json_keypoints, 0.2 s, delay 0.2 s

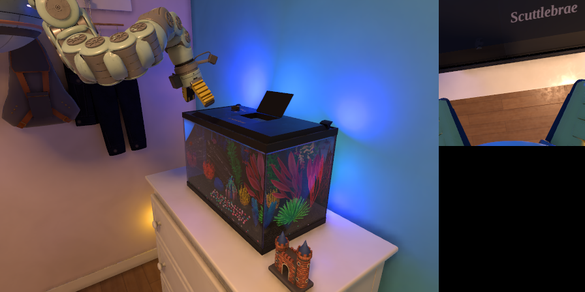R 493 232 358, 25 23 -94, 71 -71 1, 87. Camera 735 -507 482, -23 92 -32, 97 23 -2
{"arm": {"points": [463.1, 204.2, 470.7, 454.9, 269.9, 357.3, 530.6, 194.6, 358.5]}}

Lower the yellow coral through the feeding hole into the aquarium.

{"arm": {"points": [462.8, 202.0, 471.1, 453.7, 268.8, 358.4, 529.2, 193.3, 358.2]}}
